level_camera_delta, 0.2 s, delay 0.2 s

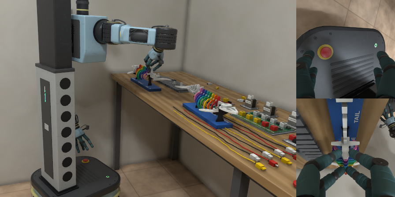R 32 286 1667, -24 82 52, -91 -1 -41, 9, tips 18 -13 131, 19 12 130, -19 7 129, -19 -8 129. L -354 828 1675, 48 85 -23, 56 -49 -67, 112, tips 19 66 131, 19 -66 131, -19 -66 131, -19 66 131. Base. Camera 1173, 1 27 96, 100 -5 0

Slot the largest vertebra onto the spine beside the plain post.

R500500500500500500499t500499500i500501500m500501500r500499500 L500500500 B500500500
